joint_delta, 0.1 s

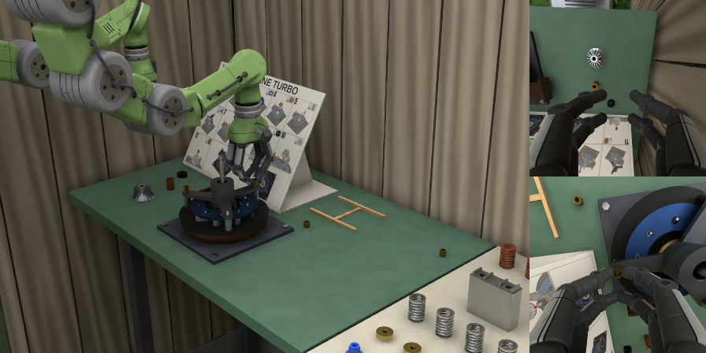R joints -19 19 26 51 140 119 -16, 563 -34 101, 0 0 -100, -99 10 0, 6, tips 18 -11 146, 18 11 146, -18 5 143, -18 -5 143. L joints 14 -20 78 48 130 134 28, 480 297 186, 0 0 -100, -2 100 0, 29, tips 19 23 147, 18 -22 147, -18 -23 146, -18 23 147. Torso joints 840. Base. Camera -370 -1286 773, 56 72 -40, 78 -62 -3

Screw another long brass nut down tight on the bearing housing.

R507530461510500501793494t500523488i500468481m500477486r500523486 L500500500500500500500499i500500500m500500500r500500500
